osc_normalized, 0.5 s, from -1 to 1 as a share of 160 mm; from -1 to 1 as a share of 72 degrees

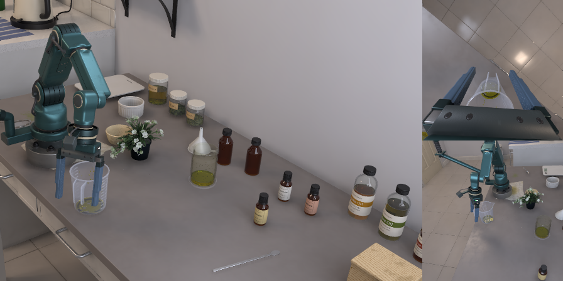R 324 -106 837, 13 -20 -97, -83 -56 0, 80. Camera 1260 -626 1562, -62 63 -46, 67 73 9

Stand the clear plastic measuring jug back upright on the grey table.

[-0.021, 0.030, 0.460, 0.000, 0.000, 0.000, -1.00]
